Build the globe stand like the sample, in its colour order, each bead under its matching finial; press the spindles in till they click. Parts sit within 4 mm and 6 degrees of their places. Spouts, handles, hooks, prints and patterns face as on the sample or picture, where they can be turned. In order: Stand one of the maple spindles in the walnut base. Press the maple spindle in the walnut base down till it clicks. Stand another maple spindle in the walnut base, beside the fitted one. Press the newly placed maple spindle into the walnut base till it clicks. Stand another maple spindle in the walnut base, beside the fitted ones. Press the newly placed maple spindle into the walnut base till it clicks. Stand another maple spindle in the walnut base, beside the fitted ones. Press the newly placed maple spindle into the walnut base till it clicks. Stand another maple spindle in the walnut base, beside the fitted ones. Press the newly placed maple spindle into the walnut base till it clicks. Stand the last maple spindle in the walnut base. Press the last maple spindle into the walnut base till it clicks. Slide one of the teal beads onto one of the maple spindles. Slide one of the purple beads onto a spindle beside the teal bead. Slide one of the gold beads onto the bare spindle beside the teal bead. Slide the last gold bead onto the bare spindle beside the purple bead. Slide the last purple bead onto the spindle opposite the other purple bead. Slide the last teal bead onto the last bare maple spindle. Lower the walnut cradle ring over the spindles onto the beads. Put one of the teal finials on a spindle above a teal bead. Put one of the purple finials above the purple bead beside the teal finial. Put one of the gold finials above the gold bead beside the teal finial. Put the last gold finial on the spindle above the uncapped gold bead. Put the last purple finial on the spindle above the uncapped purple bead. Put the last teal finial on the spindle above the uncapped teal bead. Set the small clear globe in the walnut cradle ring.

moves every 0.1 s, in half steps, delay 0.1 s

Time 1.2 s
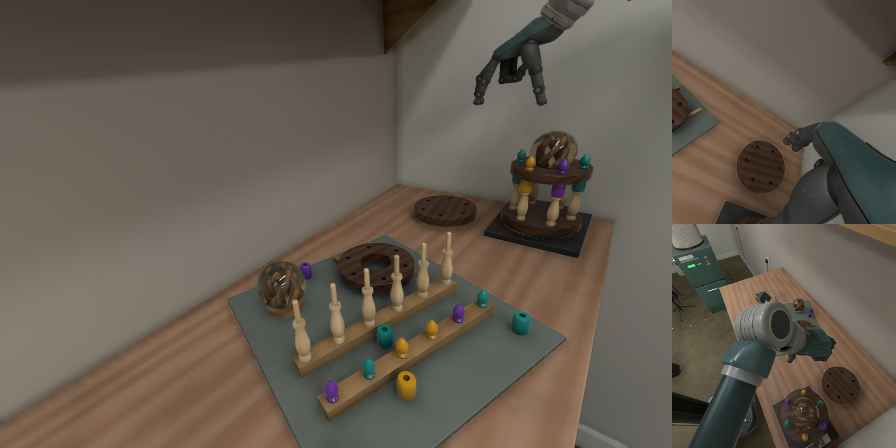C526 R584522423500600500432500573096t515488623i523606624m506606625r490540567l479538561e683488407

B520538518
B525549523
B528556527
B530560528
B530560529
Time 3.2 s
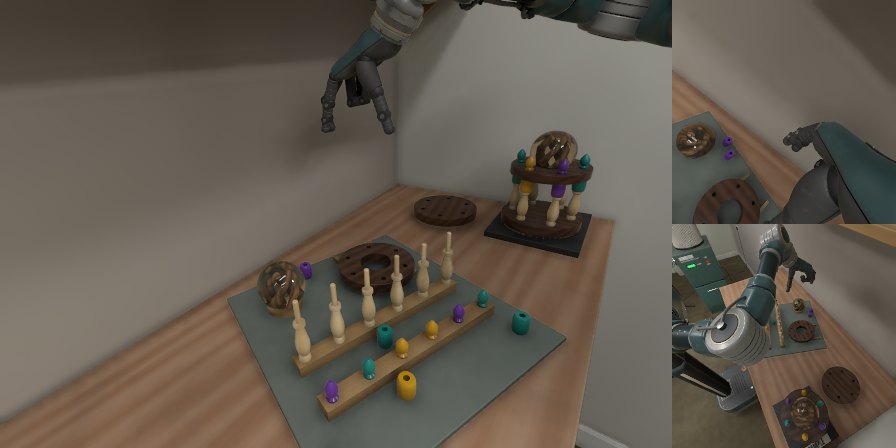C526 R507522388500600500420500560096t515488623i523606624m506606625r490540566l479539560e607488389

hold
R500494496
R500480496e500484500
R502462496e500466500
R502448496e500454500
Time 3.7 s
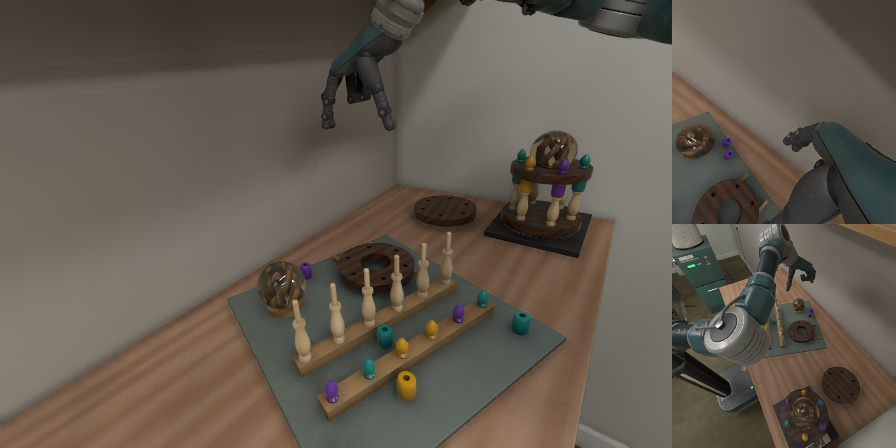C526 R507520388500600500420500560096t515488623i523606624m506606625r490540566l479539560e607487389

R502446496e500454500
R499450497e498456499
R499464497e499464502
Re501476503
hold
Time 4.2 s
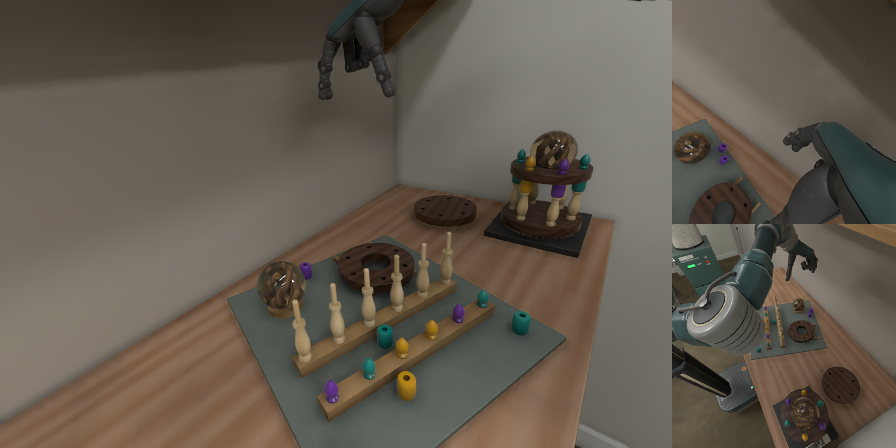C526 R507509388500600500420500560096t515488623i523606624m506606625r490540566l479539560e607475389

hold
hold
hold
hold
R513514491t500505501i500491501m500494500
R527534488500498500500t500511501i500486501m500489500
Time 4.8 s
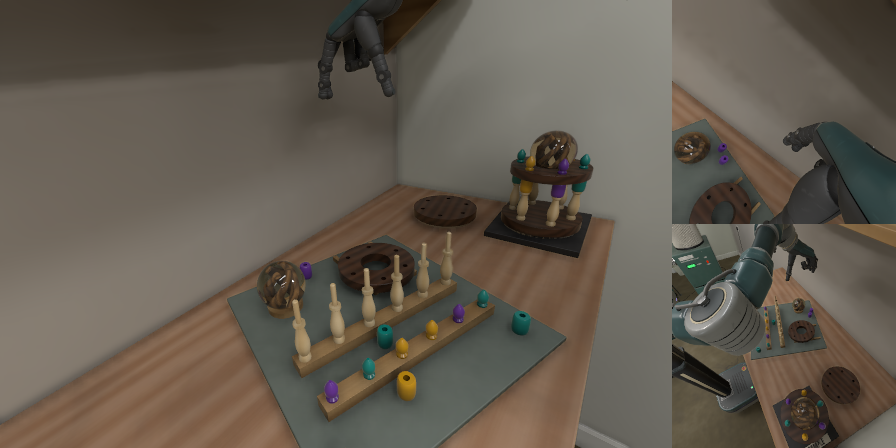C526 R507509388500600500420500560096t515488623i523606624m506606625r490540566l479539560e607474389

R546558486500496500500t500511501i501486500m500488500
R556572484500494500500t500513500i501489500m500488500
R562582480500492500500t500512500i500488500m500488500
R563586478500492500500t500512500i500487500m500488500
R563586478500494500500t500513500i500488500m500488500
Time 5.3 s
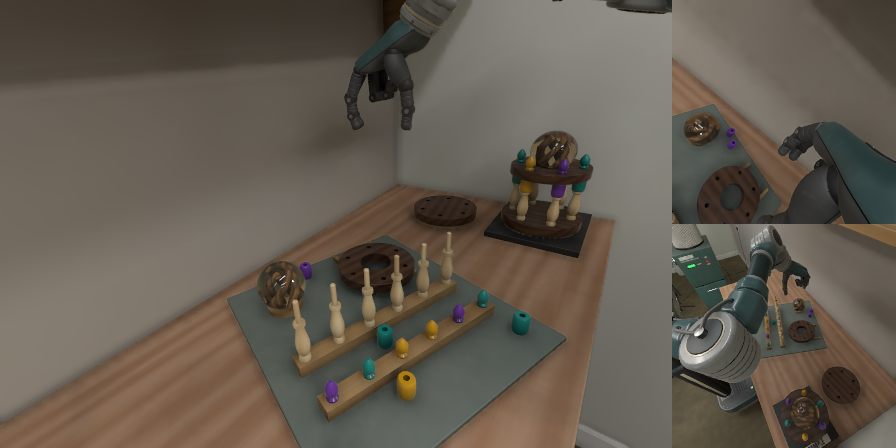C526 R518523385500600500418500557067t515505624i524585625m506589625r490540566l479539560e619481392

R563586478500494500500t500511500i500495500m500488500
R563586478500494500500t500508500i500497500m500495500
R565586479500492500500t500502500m500496500
R562584480500494500500t500499500m500499500
R559578481500494500500t500505499i500496499m500495499r500500499l500500499
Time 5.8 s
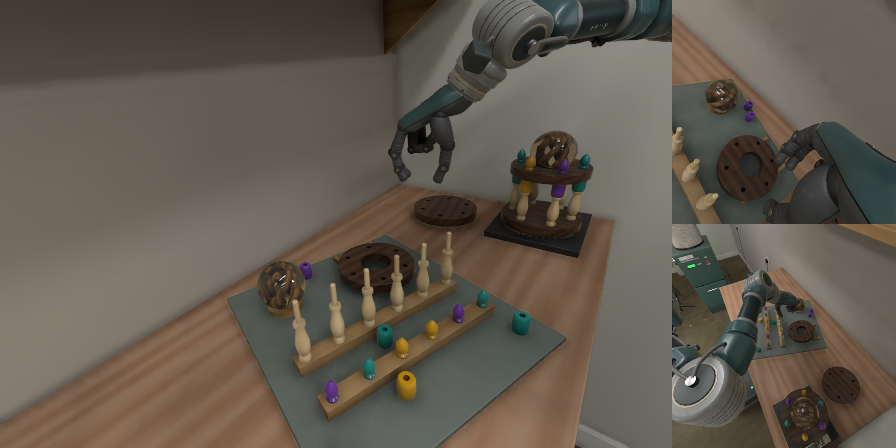C526 R534545381500600500415499552040t515519624i524574625m506575625r490540566l479539560e635491391

R548564482t500502500i500499500m500499500l501500500
R534546487500496500500t500505500i500498500m500498500
R517524492t500499500i500502500m500502500l500500501
Ri500501500
hold
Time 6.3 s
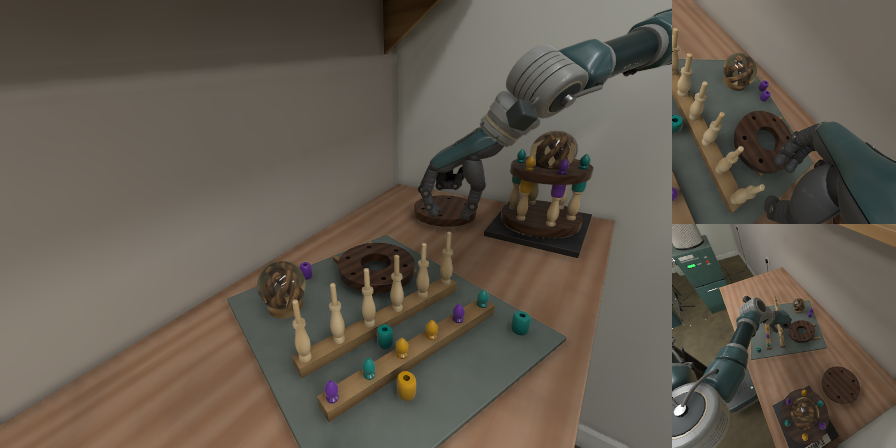C526 R545560378499600500413499549035t515522624i524572625m506572625r490540566l479539559e645497388

R501498498
hold
R502512496t500504500i500496500m500496500
R499534493e494502504
R499556493501500498500t500504500i500496500m500496500
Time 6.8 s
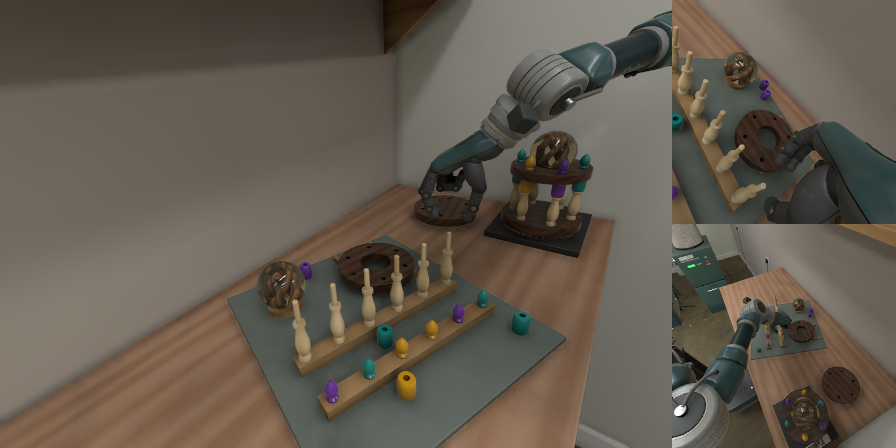C526 R545561378499600500413499549034t515522624i524571625m506572625r490540566l478539560e645497388

R497566492t500503500i500496500m500496500
R499566493t500503500i500496500m500496500
R500558496t500503500i500496500m500496500
R502540496t500503500i500496500m500496500
Rt500503500i500496500m500496500
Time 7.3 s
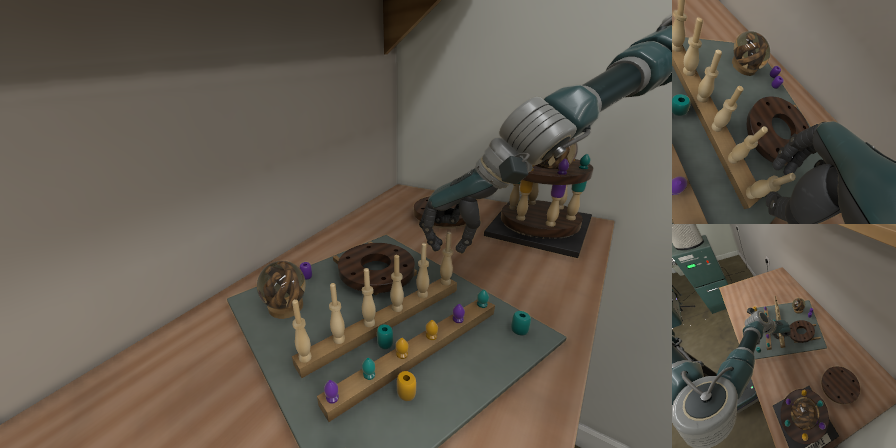C526 R544577377500600500413500549023t515527624i524565625m506566625r490540566l478539560e641500390

Rt500503500i500496500m500496500
Rt500504500i500496500m500496500
Ri500495500m500496500
R501500498t500504500i500495500m500496500
Rt499499500i500495500m500495500
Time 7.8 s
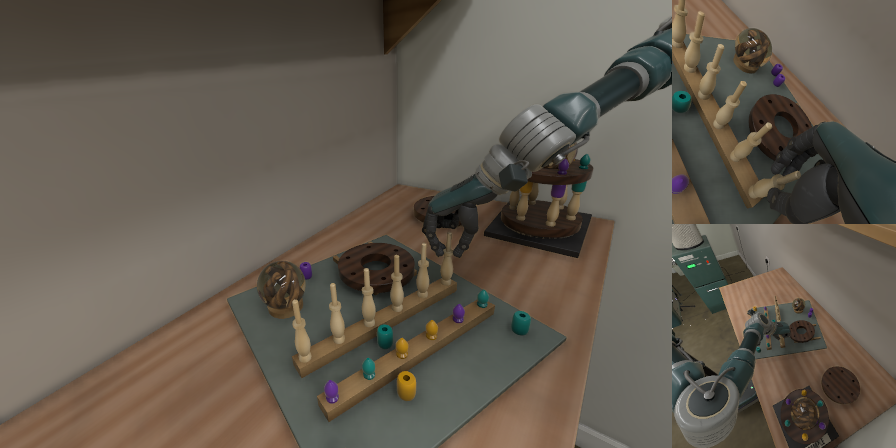C526 R544578377500600500413500549013t516531624i524559625m506560625r490540566l478539560e640501390

Rt500503499i499499499m500499499
Rt501509497i499498498m500498498r500500498l501500498
Rt501516495i499496498m500497497r500500497
Rm500495498l501500497
R500498496t501512497i499494498r500500497l501500497
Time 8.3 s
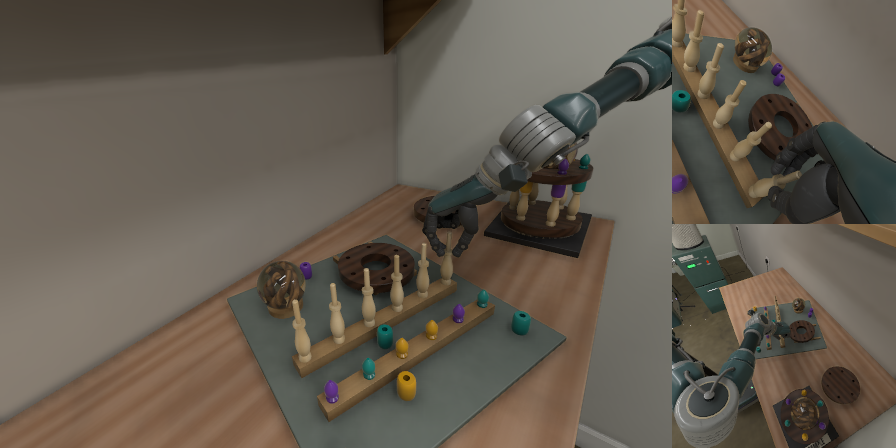C526 R544578377500600500413500549010t516533623i524558625m506559625r490540563l479539558e640501390

Ri498493498m500494498r500500497
R498498495r500500497l500500498
R500498496r500500497l500500498
hold
Rt501512496r500501497l500501498
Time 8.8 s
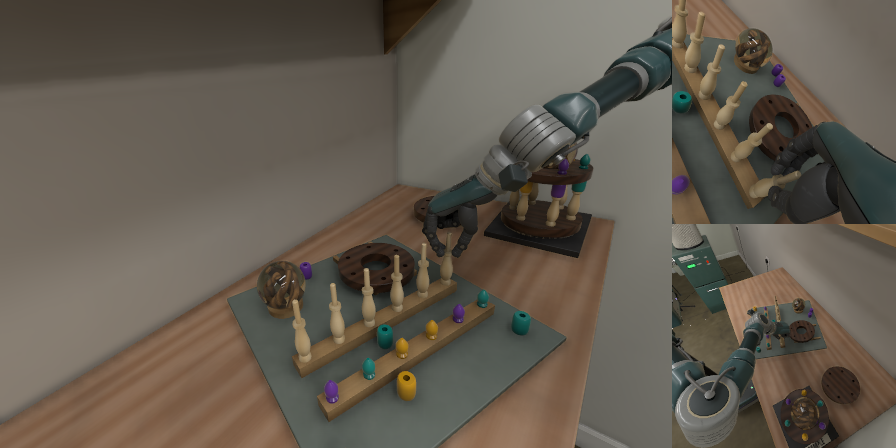C526 R544578377500600500413500549010t516533624i524558625m506559625r491540559l479539554e640501390

R499496497
R499486497
R501472498r499501499l500501499
R504462502
R506458511500502500500
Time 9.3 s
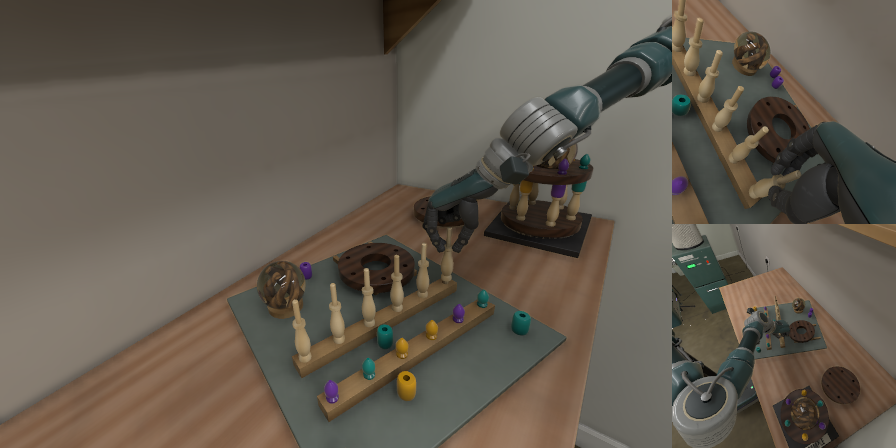C526 R544574377500600500413500549010t516533624i524558625m506559625r490541557l479541552e641501390

R513468534500512500500r500501499l500501499
R522478563500524500500
R531484589500532500500
R536482604500536500500
R538482610500536500500
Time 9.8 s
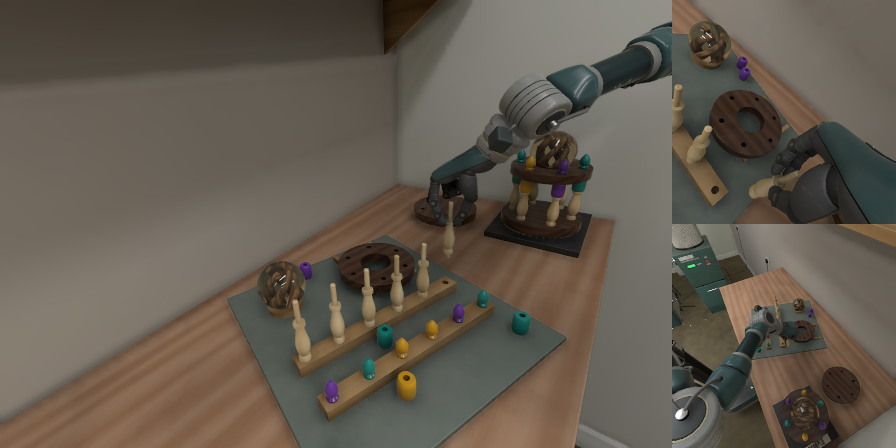C526 R549568392500600500422500563010t516533624i524558625m506559625r490542556l478542551e647498388

R538482610500538500500
R539482611500538500500
R538482608502538501500e505492498
R537486605503540499500e499492502
R535490600501540498500e490494507
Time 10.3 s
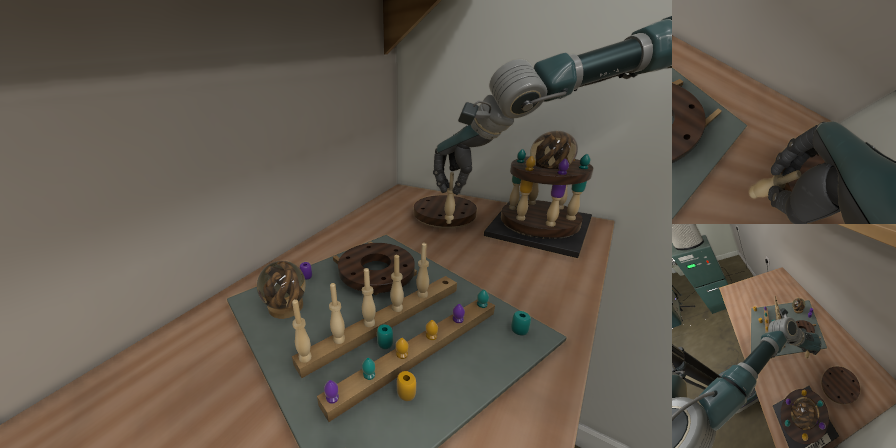C526 R558564420500600499447500585010t516533624i524558625m506559625r490542556l478542551e652497386

R532494592500540500500e483500508
R530494589500540500500e478498510
R531498589500538500500e473498512
R533502595500532500500
R535508602502528501500
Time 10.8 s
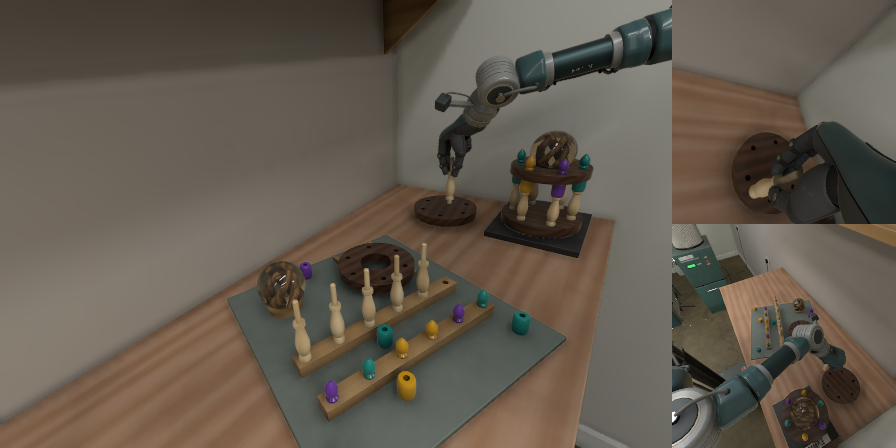C526 R566563444500600498478501598010t516533624i524558625m506559625r490542556l478542551e648496388

R537514605503528499500
R537518605503528499500
R534520599500528500500
R529520580502524501500
R521516556502518501500
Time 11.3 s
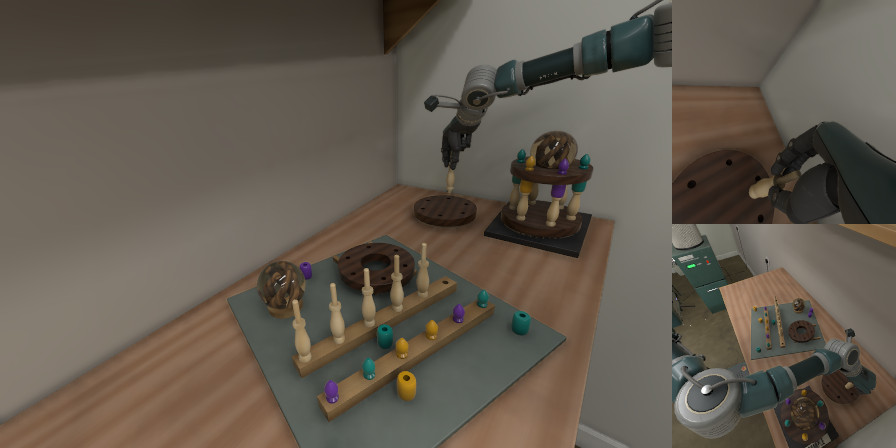C526 R575568471499600498502502600010t516533624i524558625m506559625r490542556l478542551e636498391

R513508528503510499500
hold
hold
hold
hold
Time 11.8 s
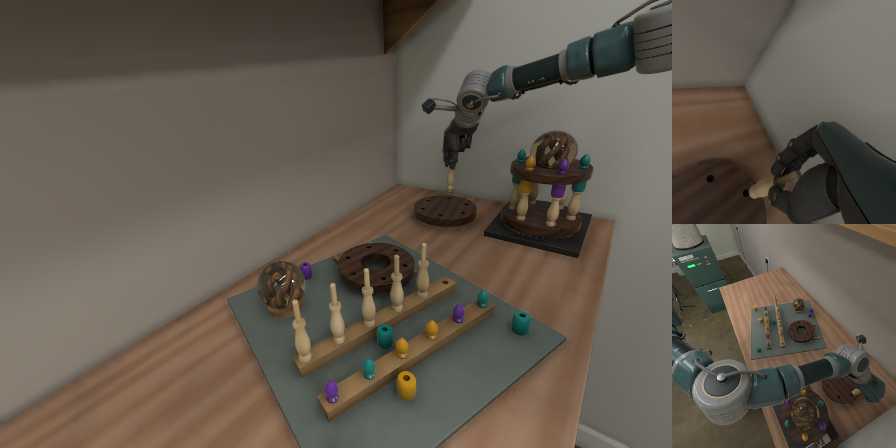C526 R577569477499600499508501600010t516533624i524558625m506559625r490542556l478542551e630500392

R497510497
R497522497503500499500
R498524495
R500518496503500499500
R502510496
R502510496
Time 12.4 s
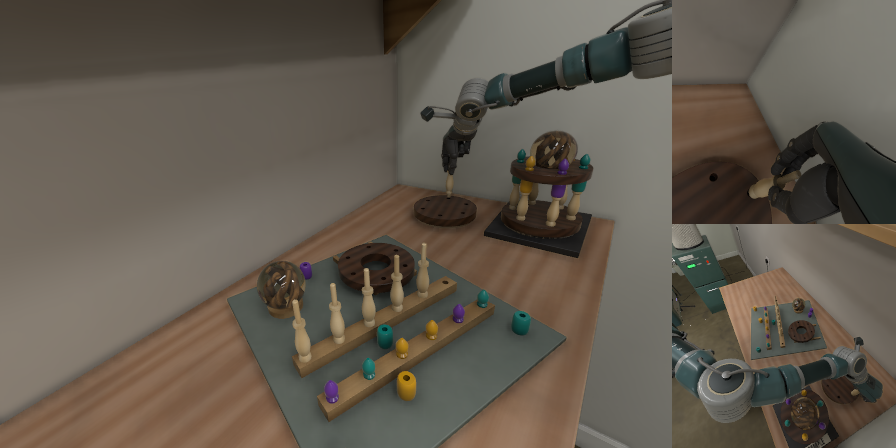C526 R576574477500600500508500600010t516533624i524558625m506559625r490542556l478542551e629501392

R502512496
R500514496
R500508496
R500502496
hold
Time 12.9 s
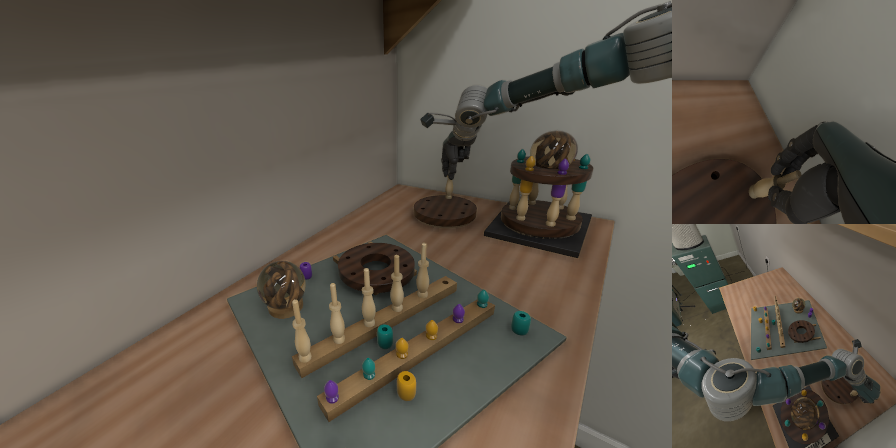C526 R577577477500600501508499600010t516533624i524558625m506559625r490542556l478542551e628503392

hold
hold
hold
R501496494
hold
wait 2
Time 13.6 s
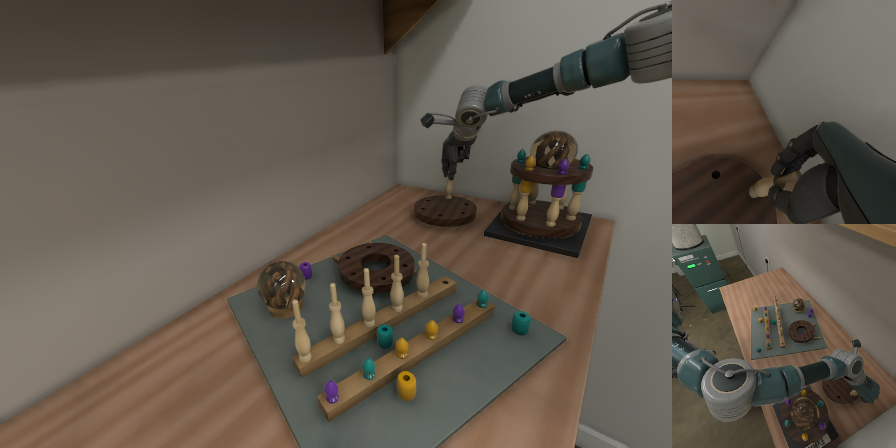C526 R577577477500600501508499600010t516533624i524558625m506559625r490542556l478542551e628503392

R502500496t500506499i500497499m500497499
R502502496t500499500i500499500m500499500
Ri500501500m500501500
R500498496t500499500i500502500m500502500
R501486494t500499500i500503500m500503500
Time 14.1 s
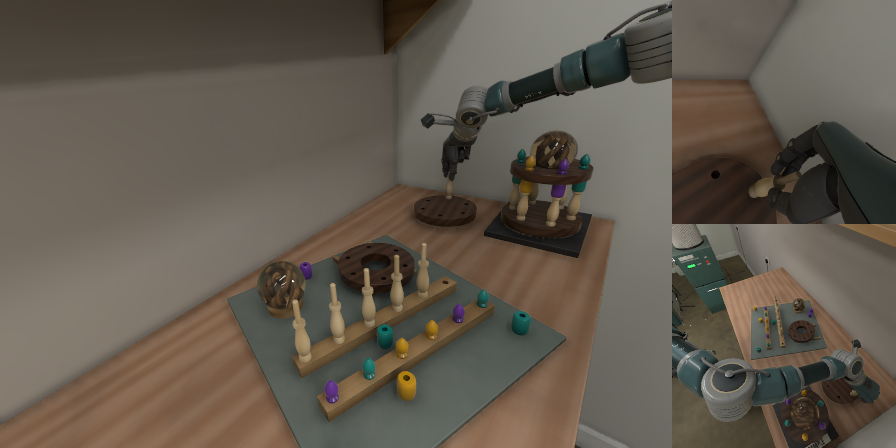C526 R577577477500600501508499600013t515531624i524559626m506560625r490542556l478542551e628503392

R499474493t500498500
R501474494e499486502
Rt500499500i500503500m500502500r500498503l500500502
Rr500498506l500499503
Rr500499505l501497504
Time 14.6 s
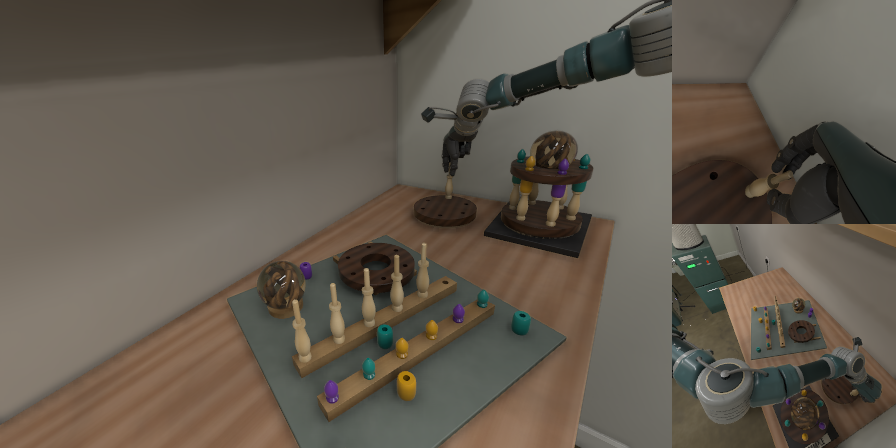C526 R577574476500600501508499600018t515530624i524563626m506563625r490541557l478542552e629500392

Rr500500503l501498505
Rr500500502l500500503
Rt500501500i500497500m500498500r500500505l500500504
R500500496t500505500i500494500m500495500
R500502496i500494500
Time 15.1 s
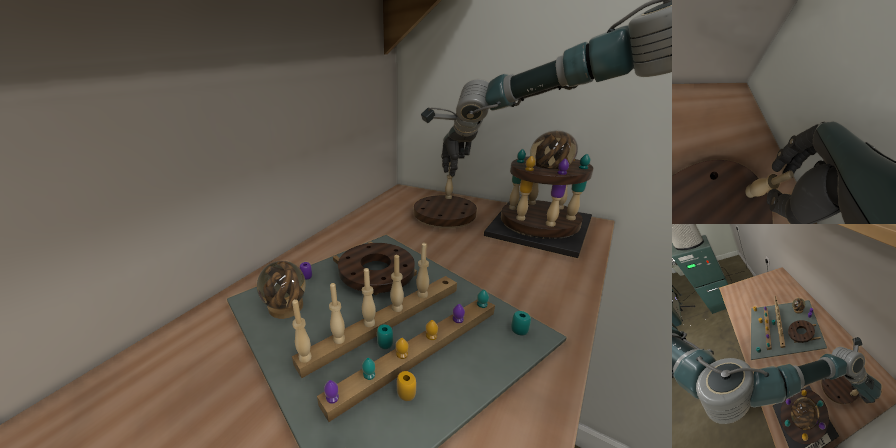C526 R577574476500600501508499600018t515530624i524562626m506563625r490540565l478539559e629500392

R500502496t500504500i500494500m500495500
R502502496t500504500i500494500m500495500
R502502496t500504500i500494500m500495500
R502504496t500504500i499495499m500495500
R500508496t500504500m500495500
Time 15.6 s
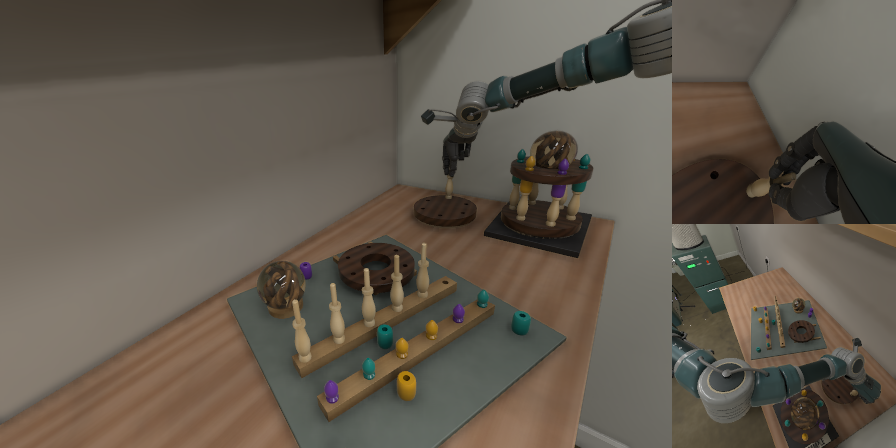C526 R577575477500600501508499600002t515537624i524553626m506554625r490541566l478539560e629501392

R499516493t500502499i499497499m500499499
R499524493t500508497i499496498m500500499r500500498l501500499
R501530494t501514495i499494498m500500499r500500497l501500497
R501532494t501515495i498492497m500498500
R501536489497500497500t501513495m500496499r500500497l501500497
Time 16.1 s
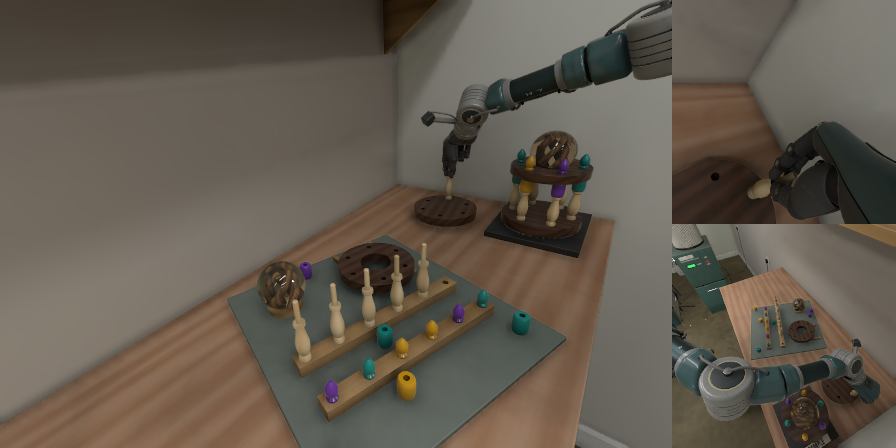C526 R577576477499600502508498600000t515538624i524552625m506552623r490541564l479539558e628502392

R501538489r500500497
Rl500500498
Rt501512496r500500497l500500498
hold
Rr500501497l500501498
R501530489t501508498i499495499m500498500r500500499l500500499
R502516492t500501500i500499500m500499500r500500501l500500501
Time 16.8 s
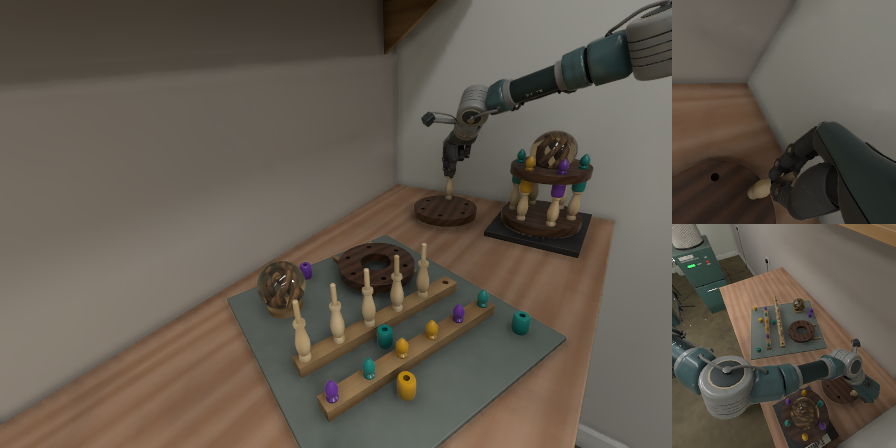C526 R577576477499600503509497600000t515538624i524551625m507552623r490541559l479540553e627502392

R501504494t500499500i500501500m500501500
R501498494t500498500i500504500m500502500
R502486492t500498500m500503500
R502468492t500497500i500504500m500503500
R501448494t500492500i500511500m500508501r500500502l500500501
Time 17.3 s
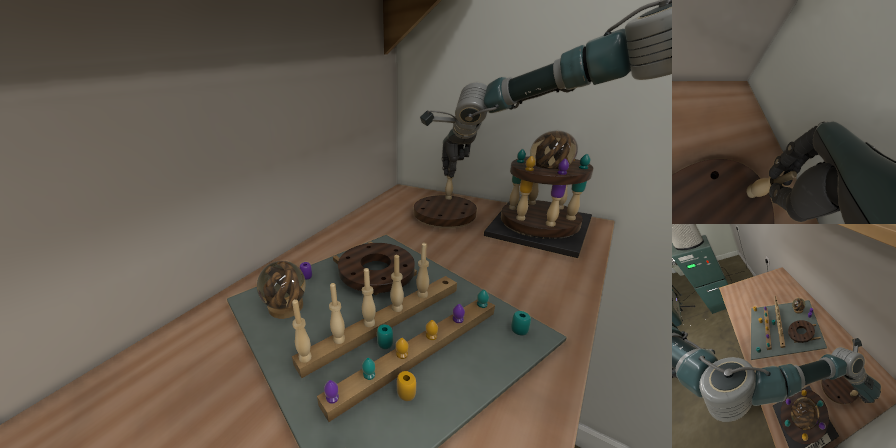C526 R577575477501600501508499600004t515536624i524554626m507555623r490540560l479540554e628501392

R501438494t500487500i500516499m500516501l500500502
R494438484500496500500t500486501i500516500m500516502r500499503
R483446459500488500500t500491500r500499503l500500502
R474456433500480500500
R463466408500474500500t500499500r500500502l500500502
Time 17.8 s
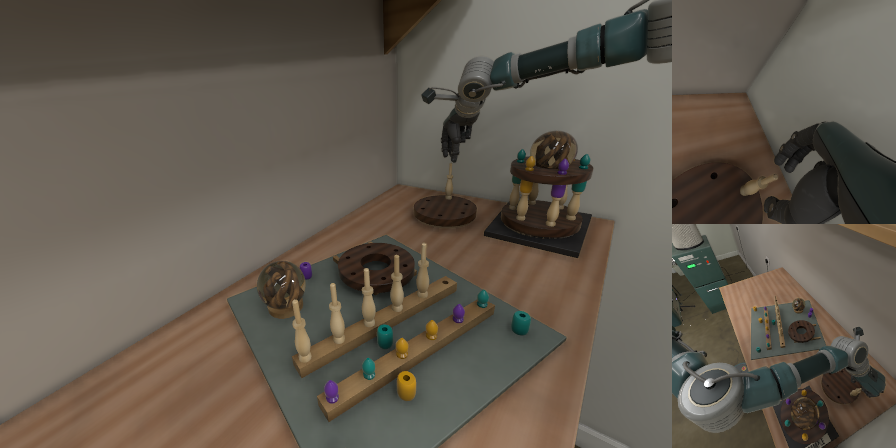C526 R575561472501600501503499600036t515521624i524573626m507572625r491539564l478539557e634496391

R455472393500472500500
R451480387498472499500l500500502
R453486388497472501500r499501501l501500501
R455494393497470501500
R457498401498466499500
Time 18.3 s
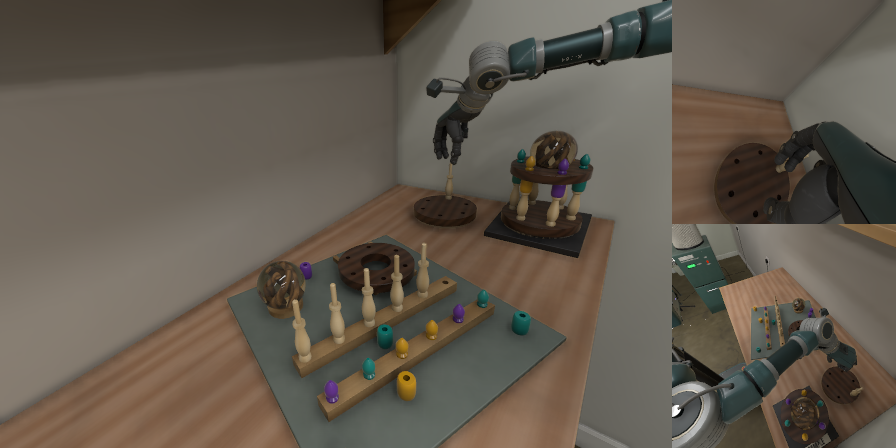C526 R564556446500600501479499598038t515520624i524573626m507573625r490540566l479539559e645495389

R461500407498462499500
R463502408500460500500
R461506403499460502500
R456508396499458502500
R454512391498460499500
